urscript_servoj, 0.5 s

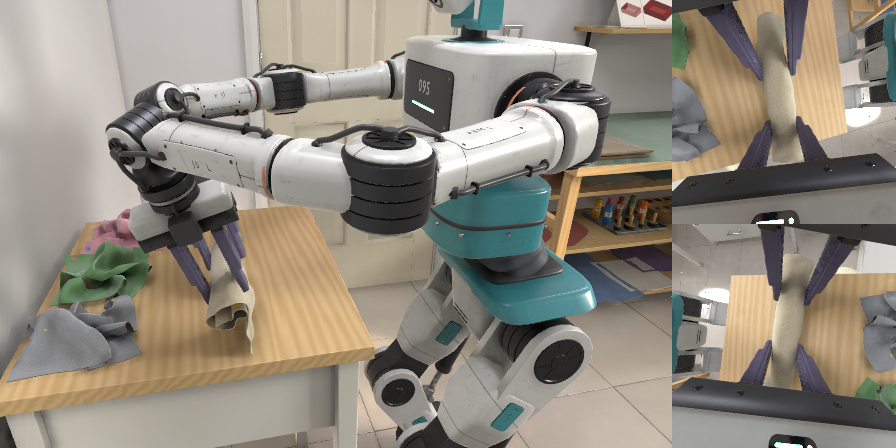R joints 85 1 -81 50 -77 95 -38, 497 46 884, -29 24 -93, 95 0 -30, 43. L joints 87 29 -85 70 106 -98 -46, 498 145 883, -29 -18 -94, -96 1 29, 42. Torso joints 302. Base. Camera 471 790 1270, -19 -89 -41, -98 21 0
servoj([1.4914, 0.0171, -1.4070, 0.8781, -1.3500, 1.6556, -0.6579]) # right
rq_move(169) # right
servoj([1.5262, 0.5007, -1.4902, 1.2148, 1.8463, -1.7099, -0.8074]) # left
rq_move(172) # left
set_torso([0.302])
set_base([0.000, 0.000, 0.0000])

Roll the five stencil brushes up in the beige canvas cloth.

servoj([1.4426, -0.0511, -1.4009, 0.7104, -1.2873, 1.7461, -0.7218]) # right
rq_move(175) # right
servoj([1.4739, 0.4428, -1.4964, 1.0905, 1.9147, -1.8052, -0.8309]) # left
rq_move(176) # left
set_base([0.000, 0.000, -0.0001])
